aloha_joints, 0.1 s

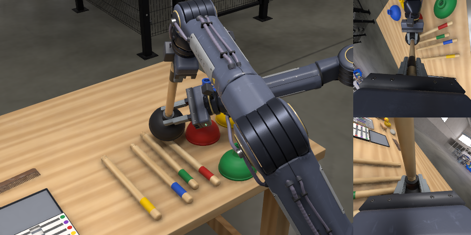R joints 19 63 51 80 57 -6 22, 712 17 126, 71 63 -30, 67 -49 56, 32. L joints -7 25 24 63 -26 69 -104, 585 94 344, 50 -28 -82, -61 56 -56, 21. Torso joints 406. Camera -97 790 869, 59 -59 -56, -72 -69 -3
[-0.129, 0.429, 0.427, 1.092, -0.453, 1.209, -1.816, 0.19, 0.329, 1.092, 0.890, 1.398, 0.994, -0.108, 0.379, 0.29, 0.406]

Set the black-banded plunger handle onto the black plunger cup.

[-0.048, 0.411, 0.513, 1.140, -0.462, 1.163, -2.265, 0.10, 0.329, 1.091, 0.891, 1.399, 0.993, -0.109, 0.378, 0.24, 0.406]
